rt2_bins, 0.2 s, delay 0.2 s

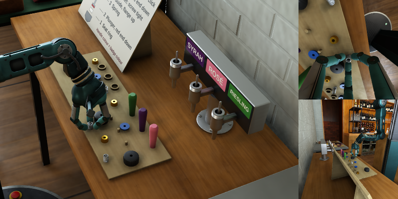R 285 121 31, 0 0 -100, -100 7 0, 19, tips 0 -18 152, 15 9 152, -15 9 152. Base. Camera 709 -799 1010, -20 72 -66, 95 30 4

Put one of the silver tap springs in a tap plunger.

0 128 128 128 128 128 128 240 128 128 128 127 127 127 129 127 127 128 128 128
